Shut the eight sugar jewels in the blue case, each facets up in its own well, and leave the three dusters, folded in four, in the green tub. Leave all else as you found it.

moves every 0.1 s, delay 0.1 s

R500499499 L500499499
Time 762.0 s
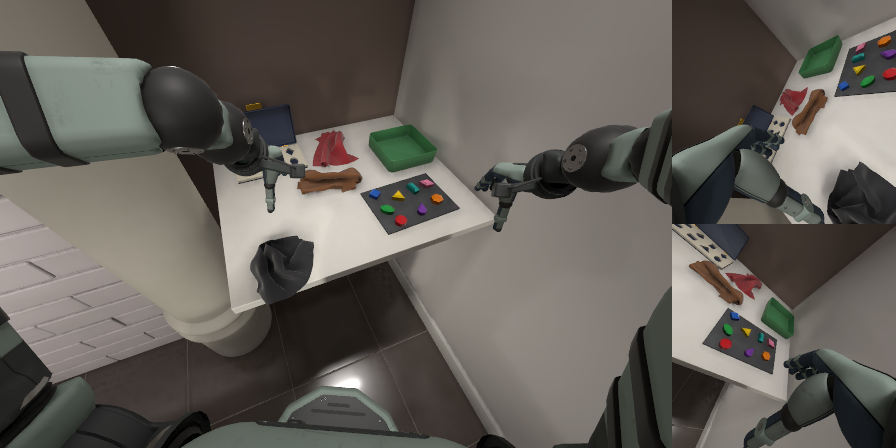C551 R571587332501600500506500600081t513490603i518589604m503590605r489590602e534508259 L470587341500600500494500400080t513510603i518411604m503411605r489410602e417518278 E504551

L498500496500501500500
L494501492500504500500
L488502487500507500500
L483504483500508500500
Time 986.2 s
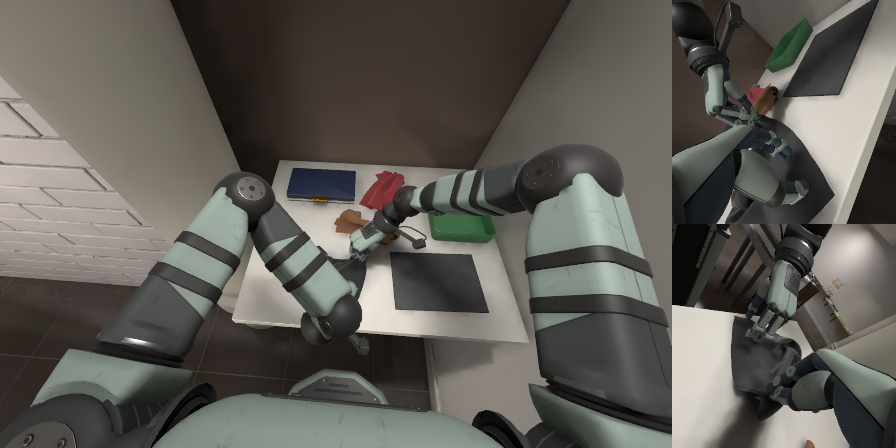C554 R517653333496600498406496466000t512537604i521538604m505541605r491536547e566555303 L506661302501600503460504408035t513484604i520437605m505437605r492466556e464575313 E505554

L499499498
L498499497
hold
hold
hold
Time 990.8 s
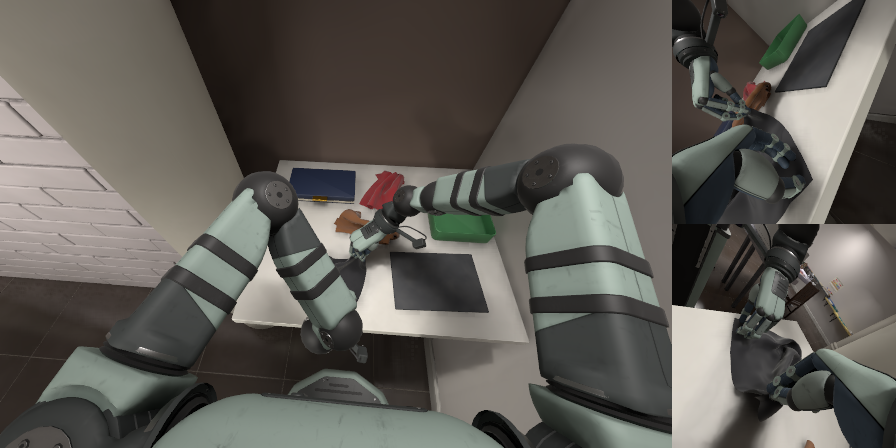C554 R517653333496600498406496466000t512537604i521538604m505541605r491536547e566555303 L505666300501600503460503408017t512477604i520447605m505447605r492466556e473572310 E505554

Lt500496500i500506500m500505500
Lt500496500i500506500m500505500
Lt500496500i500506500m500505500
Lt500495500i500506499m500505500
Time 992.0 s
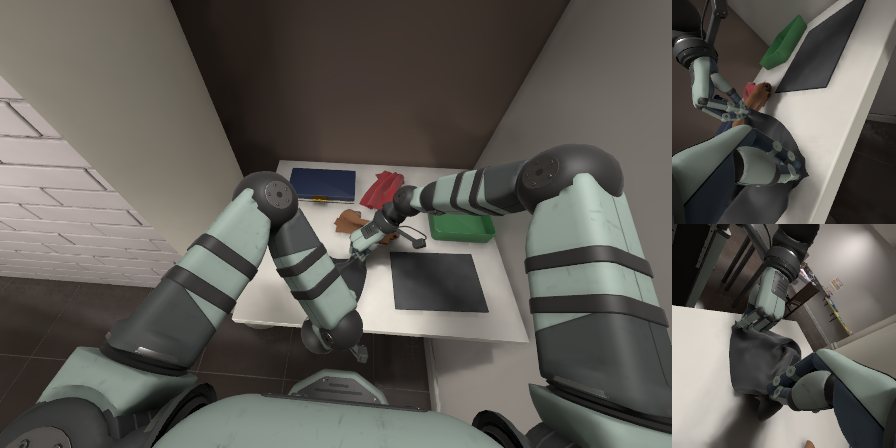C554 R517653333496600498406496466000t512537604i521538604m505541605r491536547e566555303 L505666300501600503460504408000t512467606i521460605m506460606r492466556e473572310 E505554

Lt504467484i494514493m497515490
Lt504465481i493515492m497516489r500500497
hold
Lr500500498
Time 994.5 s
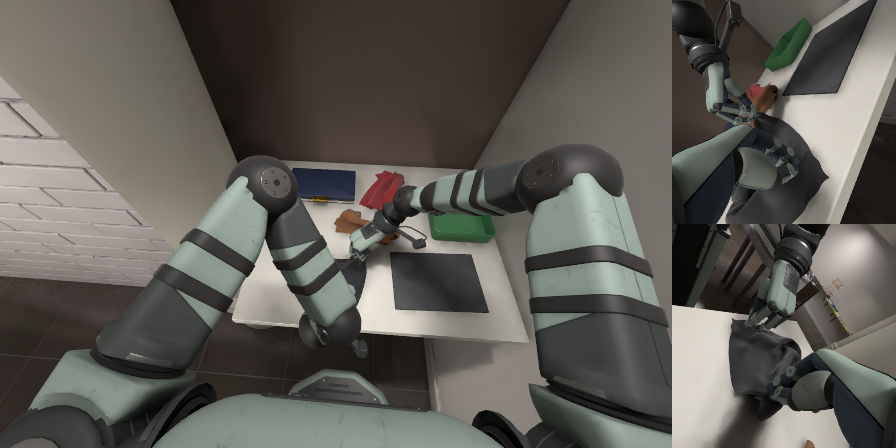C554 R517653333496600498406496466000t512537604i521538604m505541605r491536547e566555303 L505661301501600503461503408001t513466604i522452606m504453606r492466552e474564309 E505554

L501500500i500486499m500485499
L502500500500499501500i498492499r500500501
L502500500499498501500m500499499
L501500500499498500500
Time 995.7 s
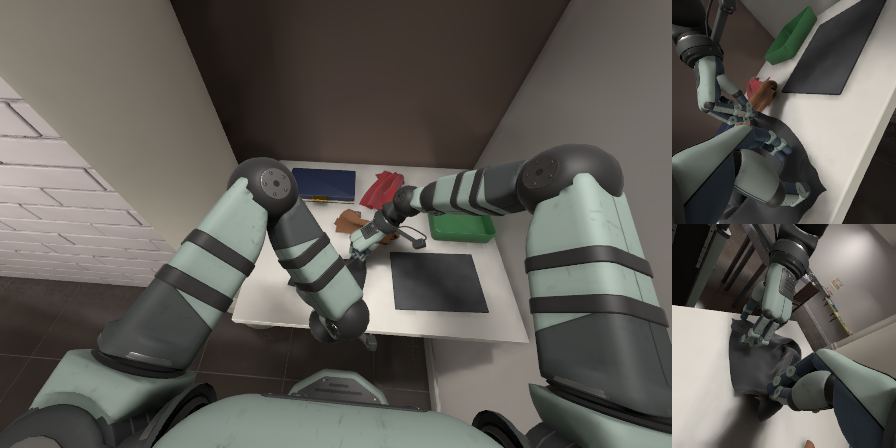C554 R517653333496600498406496466000t512537604i521538604m505541605r491536547e566555303 L507663303500600500467500406040t512487605i520434606m505434606r492466555e474565309 E505554

L499505499
hold
L500500498
hold
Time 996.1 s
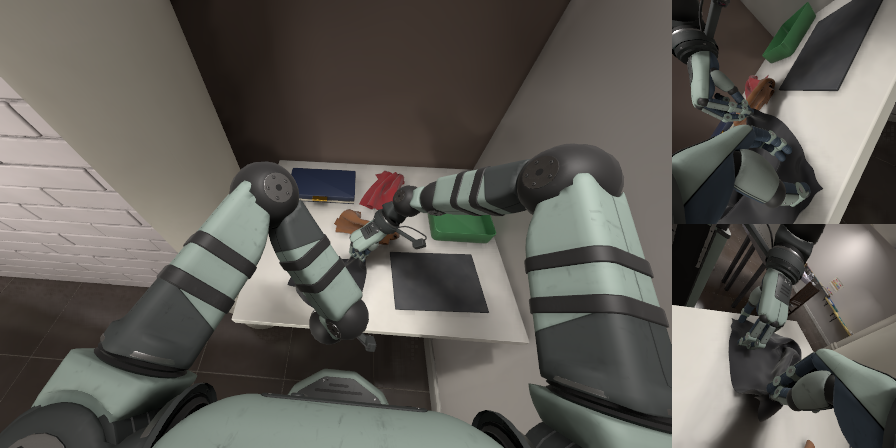C554 R517653333496600498406496466000t512537604i521538604m505541605r491536547e566555303 L507665303500600500467500406040t512487605i520434606m505434606r492466555e474567309 E505554

hold
L499500499
L499501499
L499502499
hold
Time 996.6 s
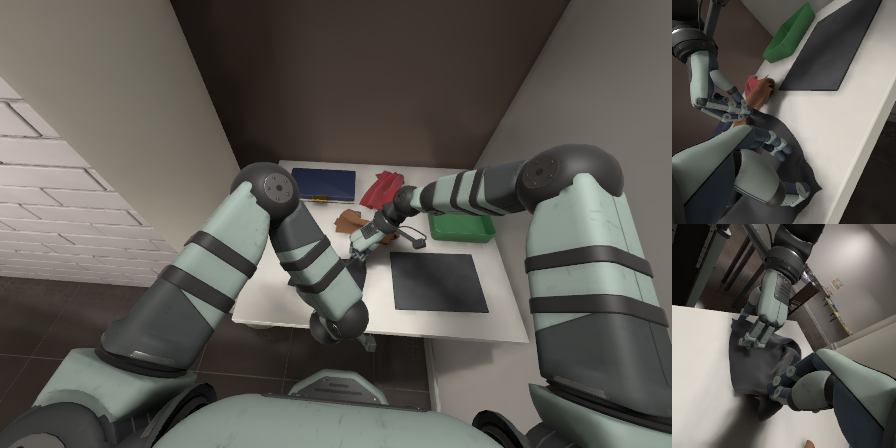C554 R517653333496600498406496466000t512537604i521538604m505541605r491536547e566555303 L507665303500600500467500406040t512487605i520434606m505434606r492466555e474567309 E505554

L500502498
L500502498
L499502499
L499502499i500500499
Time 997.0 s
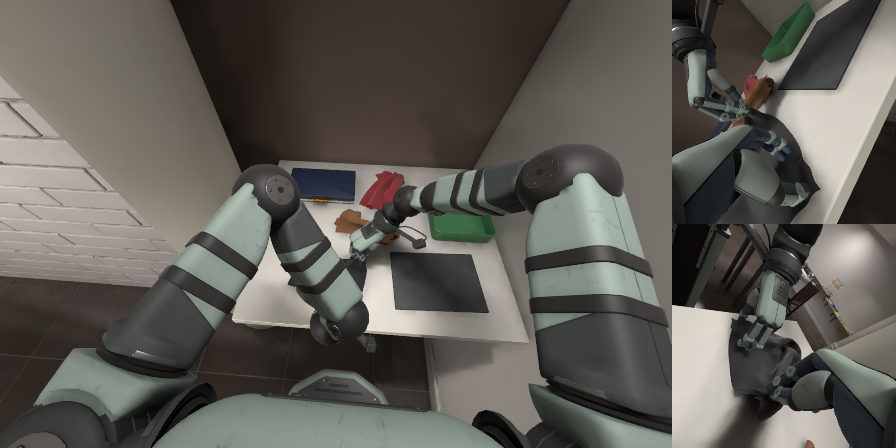C554 R517653333496600498406496466000t512537604i521538604m505541605r491536547e566555303 L507666303500600500467500406040t512487605i520434606m505434606r492466555e475568309 E505554

Lm500500499
Lt501500499
hold
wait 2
Lt501497501i500503501m500503501
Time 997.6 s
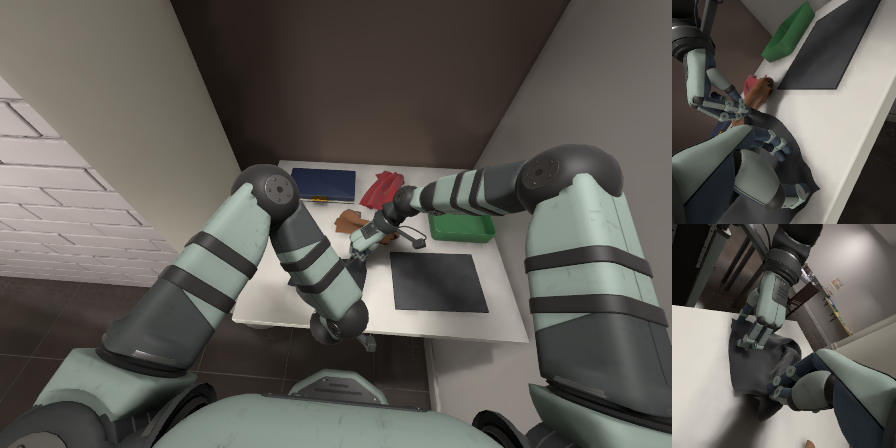C554 R517653333496600498406496466000t512537604i521538604m505541605r491536547e566555303 L507666303500600500467500406040t512487604i520435605m505435605r492466555e474568309 E505554

Lt501495501i500504501m500504501
L499502498i500505500m500504500
Lt500495500i500506500m500505500
Lt500495500i500506500m500505500
L499502499t501495500i500505500m500505500
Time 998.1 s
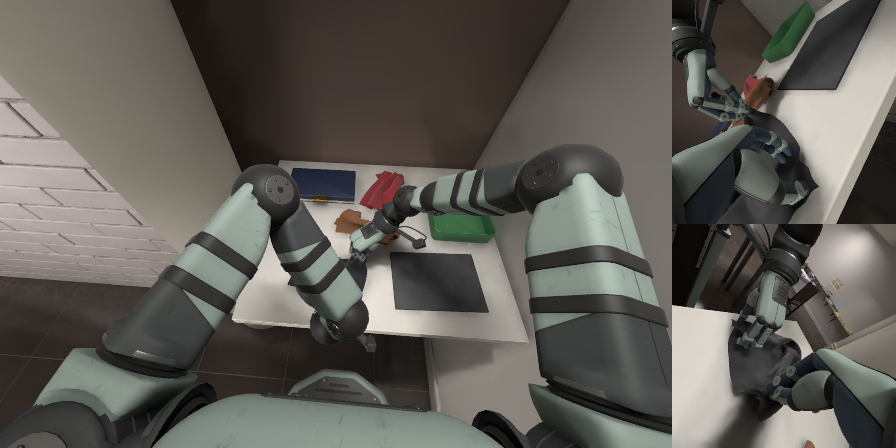C554 R517653333496600498406496466000t512537604i521538604m505541605r491536547e566555303 L507666303500600500467500406032t512484605i520439605m505439605r492466555e475568309 E505554

Lt501495500i500506500m500505500
L499501499t501495500i500506500m500505500
Lt501494500i500506500m500505500
Lt500494500i500506500m500505500
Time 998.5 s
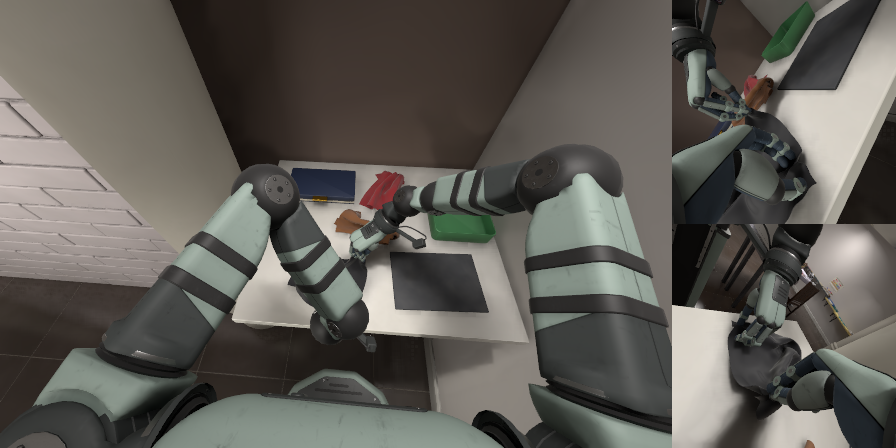C554 R517653333496600498406496466000t512537604i521538604m505541605r491536547e566555303 L507666303500600500467500406021t512480605i520446606m505446605r492466555e475568309 E505554

L499502499t500494500i500506500m500505500
Lt500494500i500506500m500505500
Lt500494500i500506500m500505500
Lt500494500i500506499m500505500
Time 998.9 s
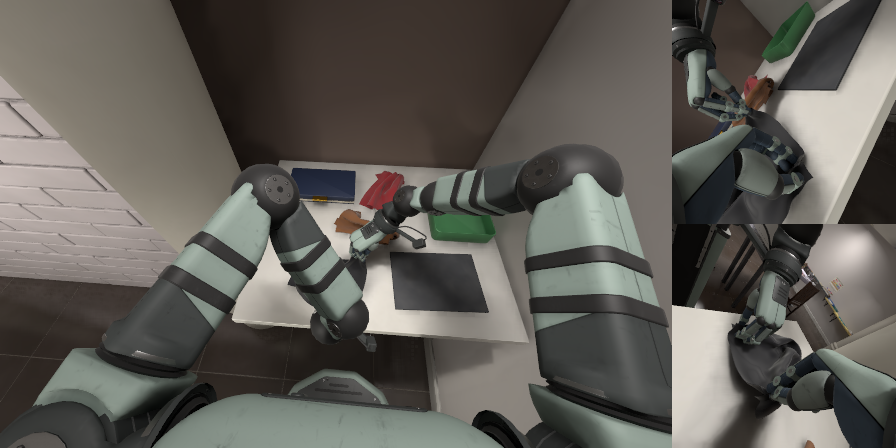C554 R517653333496600498406496466000t512537604i521538604m505541605r491536547e566555303 L507666303501600500467500406008t512474605i520453606m505452605r492466555e475568309 E505554

L498501498t500494500i500507499m500506500
Lt500493499m500506499
L499502499t500493499m500506499
Lt501485495i497507497m499507496r500500499
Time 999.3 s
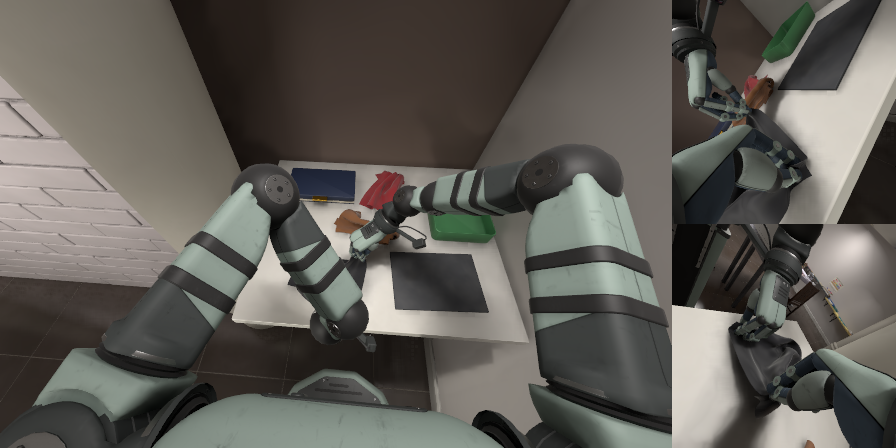C554 R517653333496600498406496466000t512537604i521538604m505541605r491536547e566555303 L507666303500600500467500406000t512470606i521459605m506457606r492466555e474568309 E505554

Lt503472488i495512495m498512493r500500498
Lt505463480i493517491m497517489r500500497
L498501498
Lr500500498
L499502499t505464481r500500498
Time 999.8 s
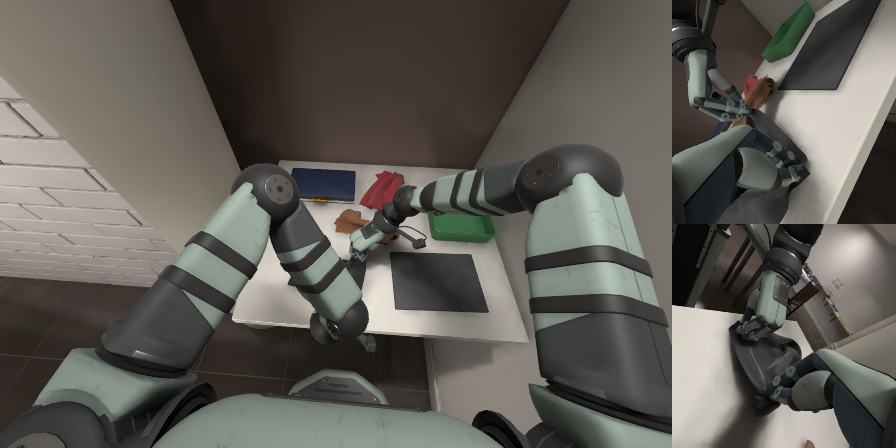C554 R517653333496600498406496466000t512537604i521538604m505541605r491536547e566555303 L507666303500600500467500406000t512469605i520459605m506459606r492466552e475568309 E505554

Lr500500498
Li494514492m497516490r500500498
Lr500500498
Lr500499498
Li494513493r500499498
L499498499
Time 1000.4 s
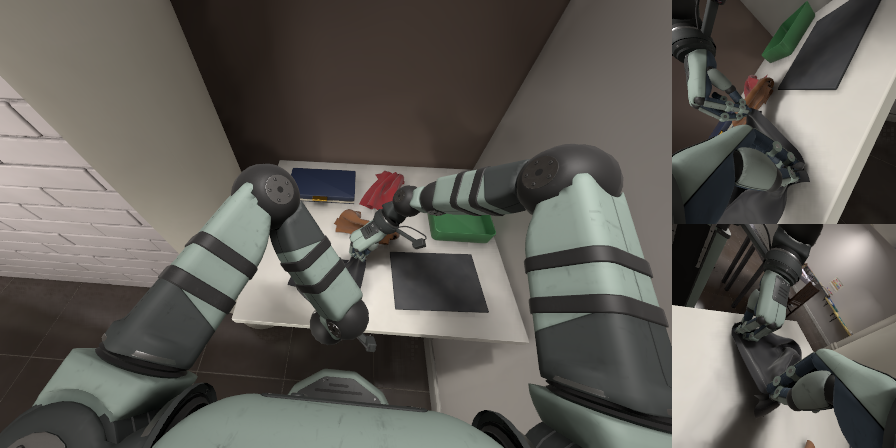C554 R517653333496600498406496466000t512537604i521538604m505541605r491536547e566555303 L507666303500600500467500406000t510468605i520462604m506458606r492466549e475568309 E505554

L497496500r500499499
L496495501
L496493501r500499499
L496492501
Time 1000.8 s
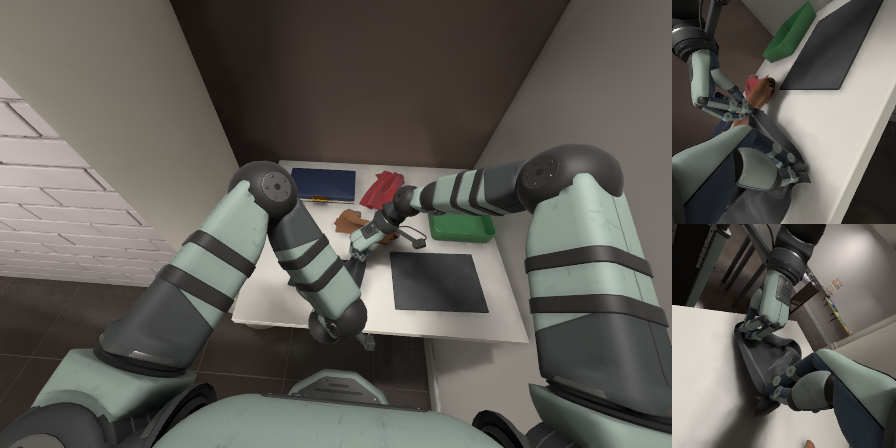C554 R517653333496600498406496466000t512537604i521538604m505541605r491536547e566555303 L506665303500600500467500406000t510468605i520463604m506458606r492465547e474566309 E505554

L496492501
L496492501
L496492501
L497494501
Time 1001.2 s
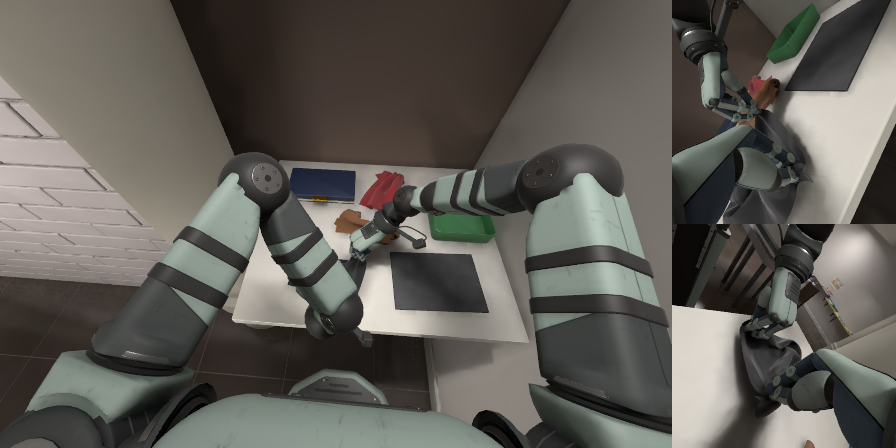C554 R517653333496600498406496466000t512537604i521538604m505541605r491536547e566555303 L505662305500600500467500406000t510468605i520463604m506458606r492464547e471563310 E505554

hold
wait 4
L499500499
hold
hold
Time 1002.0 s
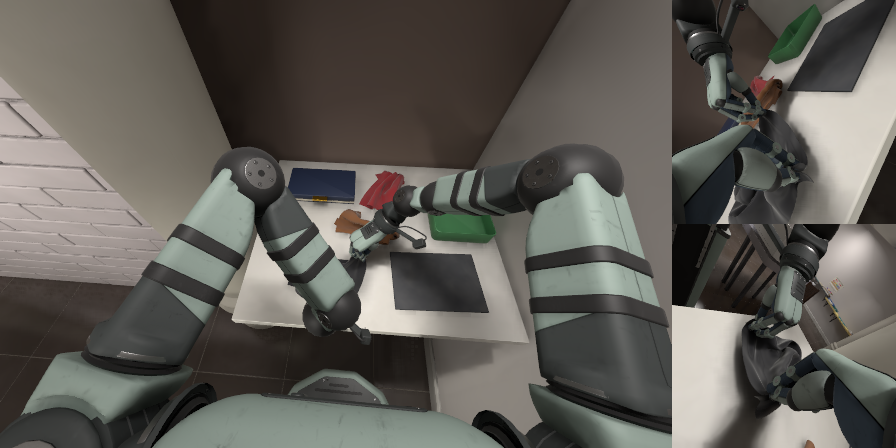C554 R517653333496600498406496466000t512537604i521538604m505541605r491536547e566555303 L504660305500600500467500406000t510468605i520463604m506458606r492464547e470562310 E505554

R499498499500501500500 L498498499500501500500
R500496499500502500500 L496495500500503500500
R500495499500503500500 L494493500500505500500
R499494499500503499500 L493491501500506500500
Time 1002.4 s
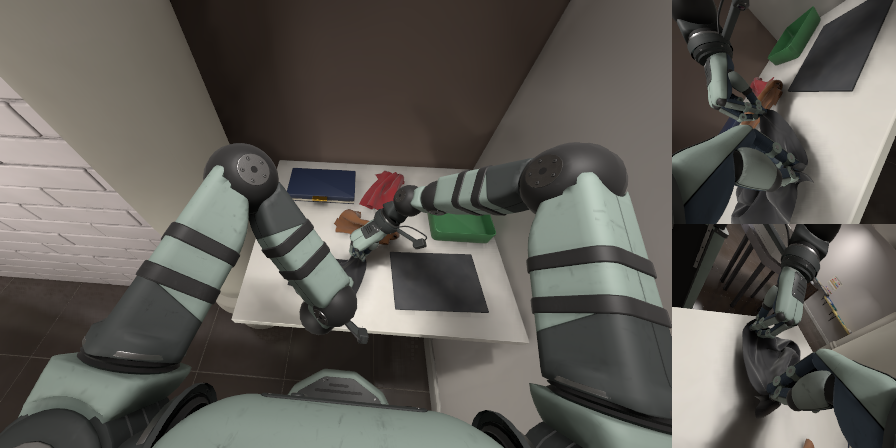C554 R517652333496600498405496468000t512537604i521538604m505541605r491536547e566554303 L503659306500600500464500407000t510468605i520463604m506458606r492464547e468561310 E505554

R499492499500504499500 L492489502500508500500
R499490499501505499500 L490487502500510500500
R499490499501505499500 L489486502500510500500
R499490498500505500500 L490486502500510500500
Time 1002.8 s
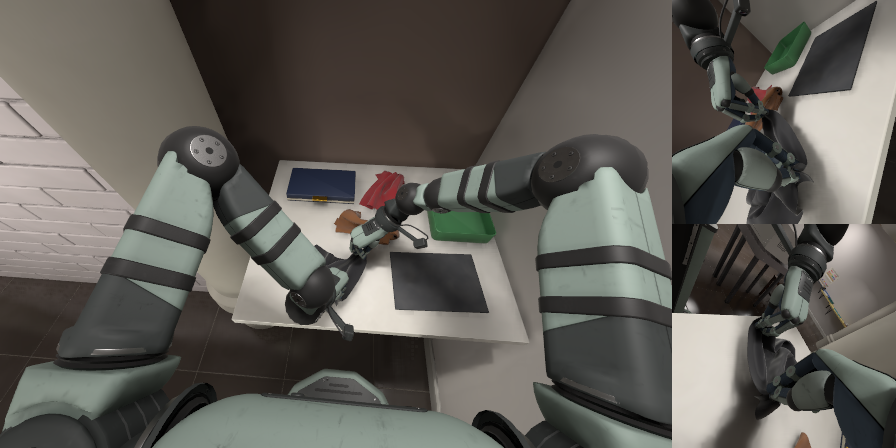C554 R517649333497600499403497474000t512537604i521538604m505541605r491536547e567551301 L499654307500600500452500412000t510468605i520463604m506458606r492464547e456556312 E505554

R499490498500505500500 L490486502499511500500
R500490498500505499500 L490486503500511500500
R499490498500505499500 L490486503500510500500e453500493
R499490498500505500500 L491486503500510500500e455501491
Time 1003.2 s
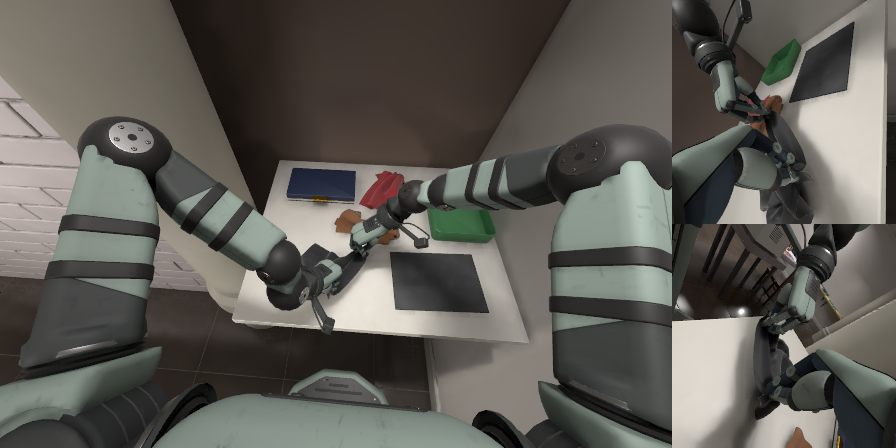C554 R517645333498600499402498482000t512537604i521539604m505542605r491536547e569547300 L495648309500600500439500421000t510468605i520463604m506458606r492464547e437552311 E505554

R500491497500505500500 L491486504500511500500e459498488
R500490497500505499500 L492486505500511500500
R500490497500505499500 L492486504500511500500
R499490497500505499500 L491486504500510500500
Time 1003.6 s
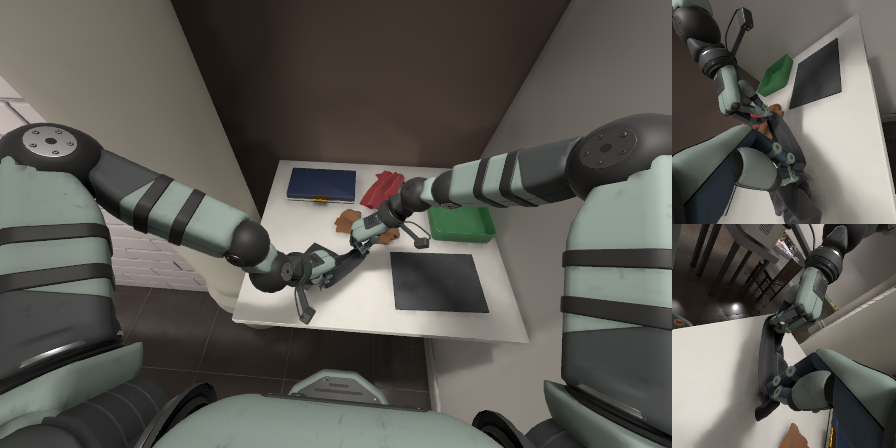C554 R517640332499600499401499489000t512537604i521539604m505542605r491536547e570543297 L491642311500600500427500431000t510468605i520463604m506459606r492464547e420551306 E505554

R499489496500505500500 L491485505500510500500
R500488495500505500500 L492485505500509500500
R500485496500505499500 L493484504500509500500
R499484496500505499500 L493483504500509500500
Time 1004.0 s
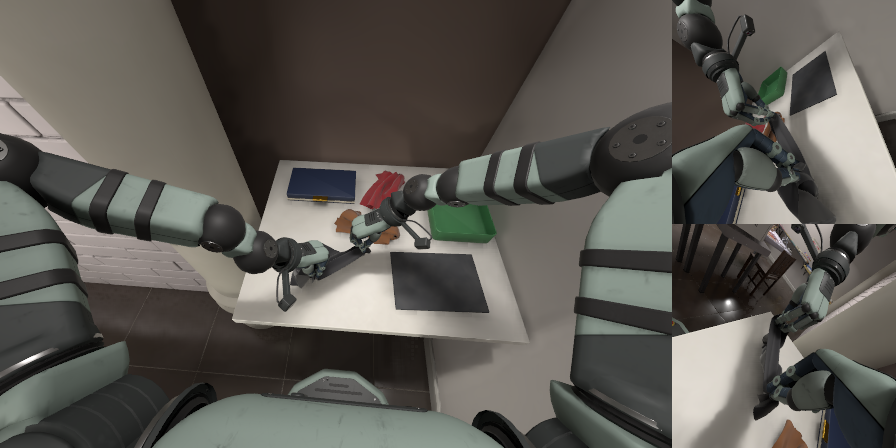C554 R516635331499600499400499497000t512538604i521539605m505542605r491536547e571539295 L487636314500600500418500443000t510468605i520463604m506459606r492464547e409549300 E505554

R499483496500505500500 L493482504500508500500
R499481495500505500500 L494481503500507500500
R499480494500505500500 L495480504500508500500
R499481495500504500500 L495480504500508500500
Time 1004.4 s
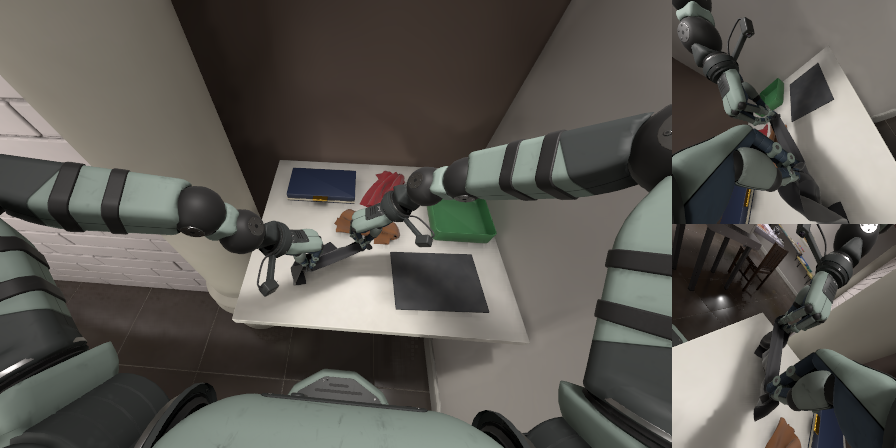C554 R516628330500600500400500505000t512538604i521539605m505542605r491536547e573533291 L485628316500600500412500453000t510468605i520463604m506459606r492464547e403546294 E505554

R499481495500504500500 L494481504500507500500
R498481495500505500500 L494481504500507500500
R498480494500505500500 L495480504500508500500
R499481494500505500500 L495480504500508501500
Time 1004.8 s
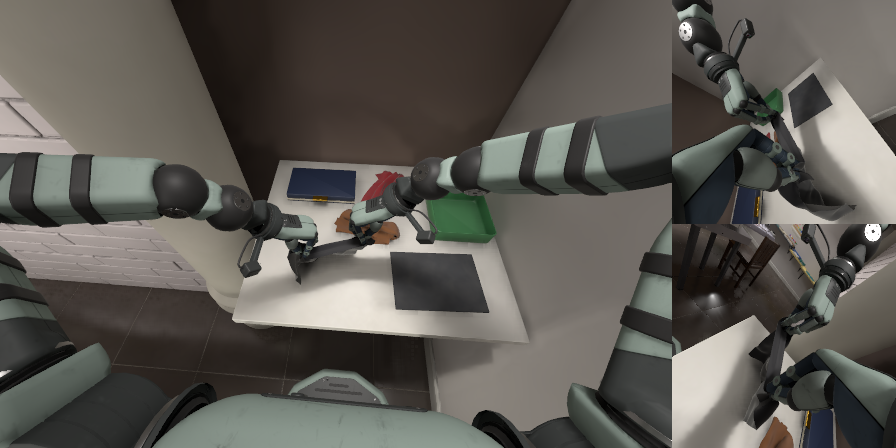C554 R515619328500600499401500512000t512538604i521539604m505543606r491536547e574527286 L482620318500600500407500464000t510468605i520463604m506459606r492464547e399543288 E505554

R499481494500505500500 L496481504500507501500
R498481495500505500500 L496481504500507500500e497498496
R498481495500504500500 L496481504500508500500
R497481494500504500500 L495481504500508500500
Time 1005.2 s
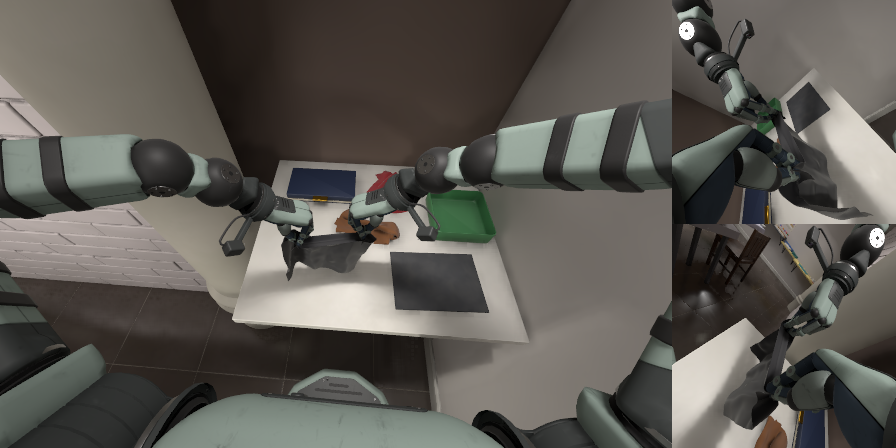C554 R514611326499600500402500520000t512538604i521539605m505543606r491536547e575521280 L480612321500600500403500475000t510468605i520462604m506459606r492464547e397542285 E505554

R498481494500505500500 L496481504500508500500
R498481494500505500500e503493489 L497481504500507500500
R498484495500504499500e502495491 L497483503500506501500
R498487496500503500500e500495492 L498486503500506501500
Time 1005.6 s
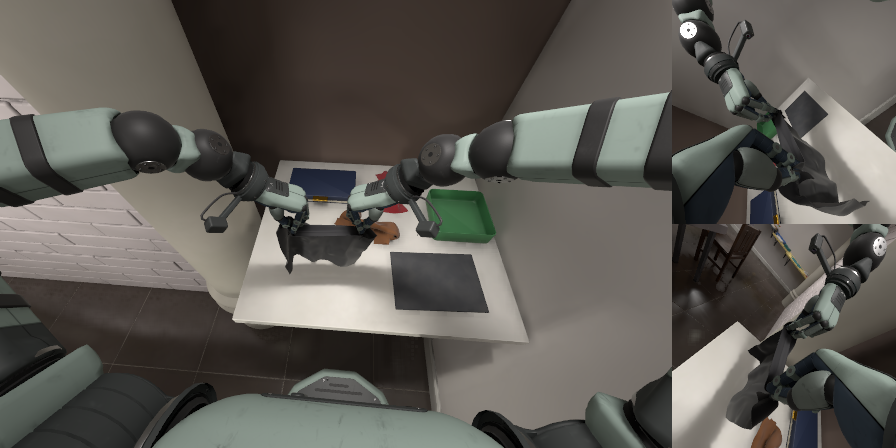C554 R512603324499600500404500527000t512538604i521539605m505543606r491536547e576517274 L478604323500600500401500486000t510468605i520462604m506459606r492464547e397539284 E505554

R499490496500502500500e500496494 L498490502500504500500
R500492497500502500500 L498492501500503500500
R500495498
hold
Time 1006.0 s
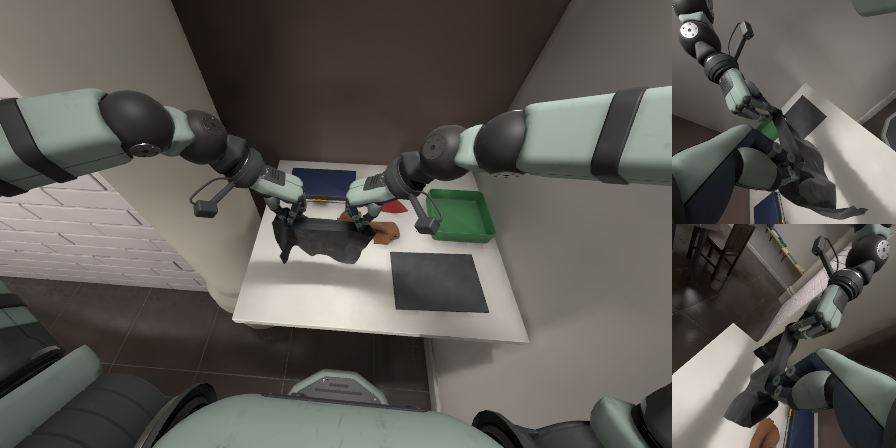C554 R512599323500600500405500530000t512538604i521539605m505543606r491536547e576515271 L477599324500600499400500492000t510468605i520462604m506459606r492464547e398537283 E505554

L501500499
hold
hold
hold
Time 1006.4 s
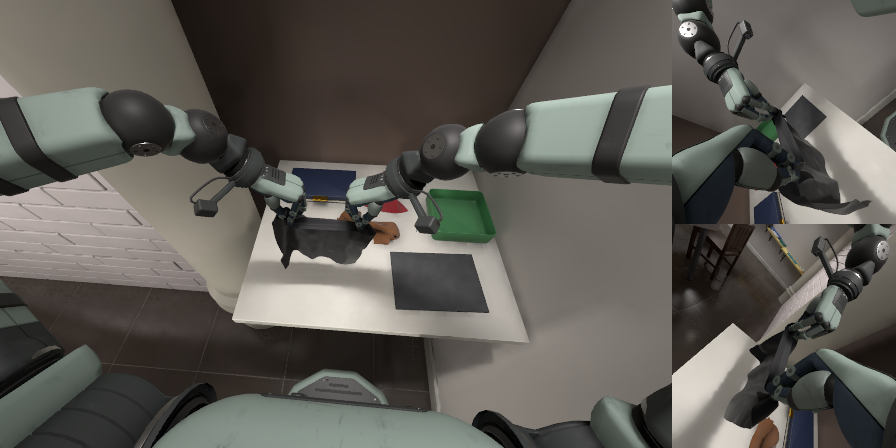C554 R512599323500600500405500530000t512538604i521539605m505543606r491536547e576515271 L477600324500600499400500492000t510468605i520462604m506459606r492464547e398537283 E505554

hold
hold
hold
L500499499
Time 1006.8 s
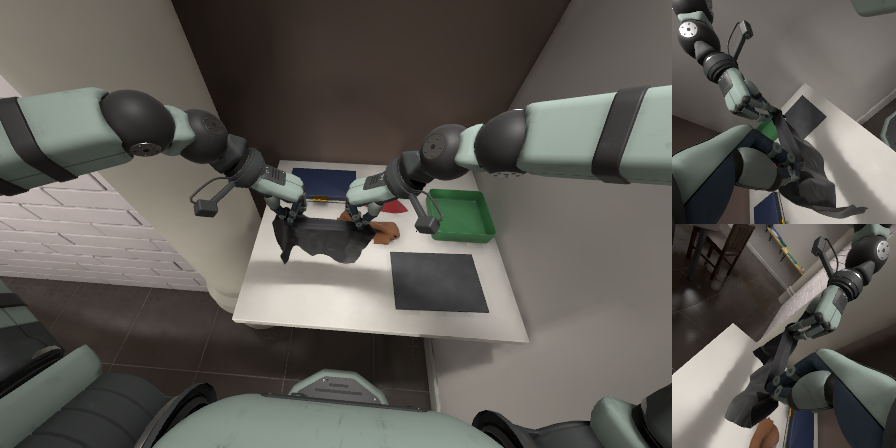C554 R512599323500600500405500530000t512538604i521539605m505543606r491536547e576515271 L477600324500600499400500492000t510468605i520462604m506459606r492464547e398537283 E505554

hold
hold
hold
hold
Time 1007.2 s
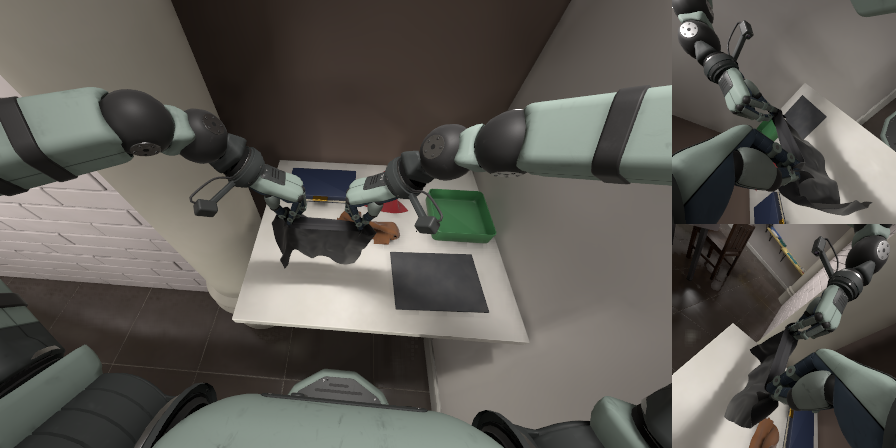C554 R512599323500600500405500530000t512538604i521539605m505543606r491536547e576515271 L477599324500600499400500491000t510468605i520462604m506459606r492464547e398537283 E505554

hold
hold
hold
hold
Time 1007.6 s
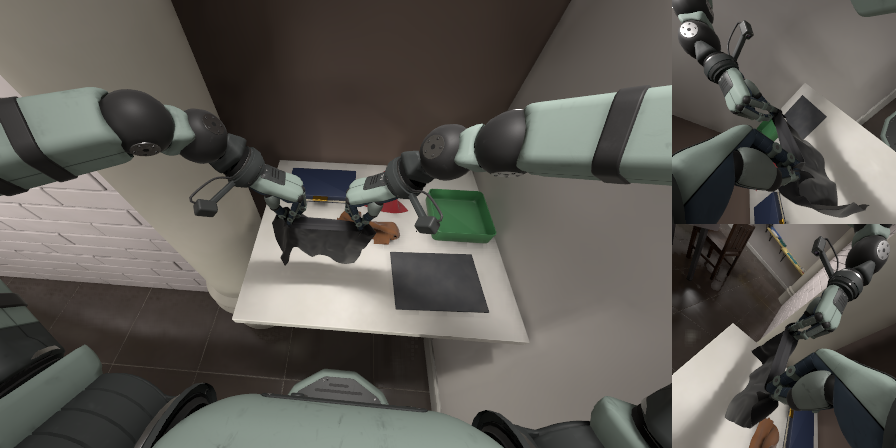C554 R512599323500600500405500530000t512538604i521539605m505543606r491536547e576515271 L477599324500600499400500491000t510468605i520462604m506459606r492464547e398537283 E505554

hold
hold
hold
hold
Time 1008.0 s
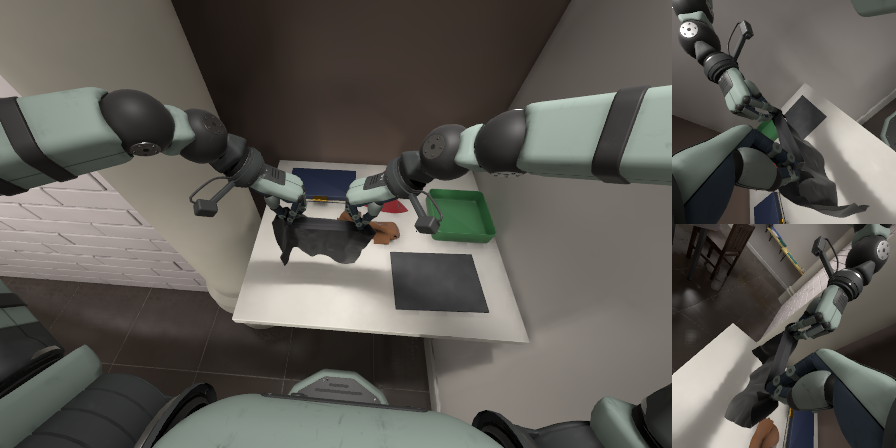C554 R512599323500600500405500530000t512538604i521539605m505543606r491536547e576515271 L477599324500600499400500491000t510468605i520462604m506459606r492464547e398537283 E505554

hold
hold
hold
R500501497 L500501497
R499503494 L499503494
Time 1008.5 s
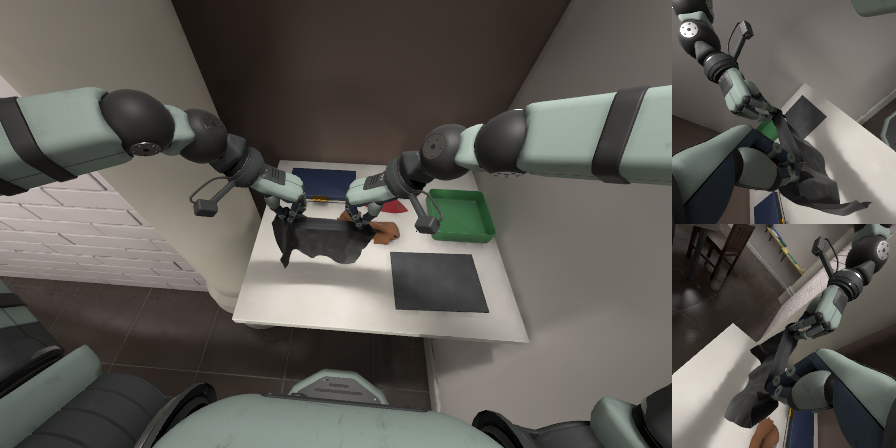C554 R512599323500600500405500530000t512538604i521539605m505543606r491536547e576515271 L477599324500600499400500491000t510468605i520462604m506459606r492464547e398537283 E505554

R499505492 L498506492500501500500
R498507490 L497507490500502500500
R497509487 L497509487500502500500
R497511485 L497511486501502500500
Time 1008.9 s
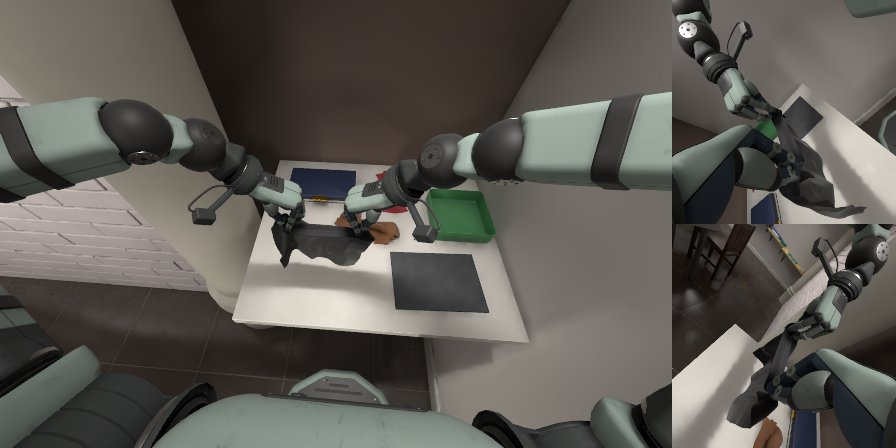C554 R511601320500600500405500530000t512538604i521539605m505543606r491536547e576515271 L476602321500600499400500493000t510468605i520462604m506459606r492464547e396539282 E505554

R497512485 L496512485500502500500
R497512485 L496511485500502500500
R496511485 L496511485500502500500
R496511485 L497512485500502500500
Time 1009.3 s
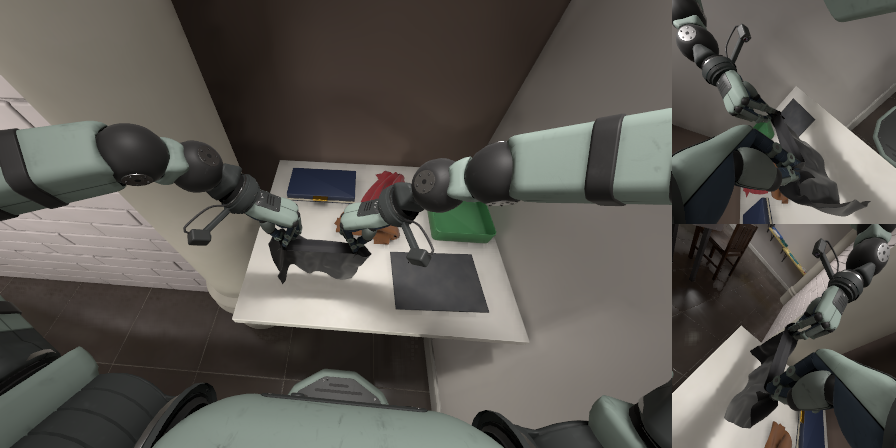C554 R509607314500600500405500530000t512538604i521539605m505543606r491536547e575515272 L475607316500600500400500496000t510468605i520462604m506459606r492464547e393541280 E505554

R497512484 L497512485500502500500
R497512485 L496511486500502500500
R498512489 L497512489500502500500
R498511494 L498512494
